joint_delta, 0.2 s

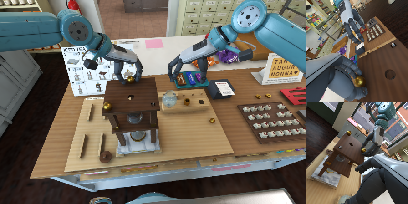R joints 78 49 -63 102 98 -73 -25, 466 -159 1122, 0 1 -100, 26 97 0, 90, tips 15 -7 124, 23 96 127, 7 100 125. L joints 107 31 -106 94 106 -43 -8, 502 39 1106, 1 -1 -100, -39 92 -1, 32, tips 15 -23 124, 24 -71 126, 6 -70 125. Torso joints 387. Base. Camera 118 -7 1438, 63 -6 -78, -10 -100 0

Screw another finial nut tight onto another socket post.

R500500500500500500500501t500501500i501504498m500500500 L573489417576325549854501t500500500i500500500m500500500 B500500500
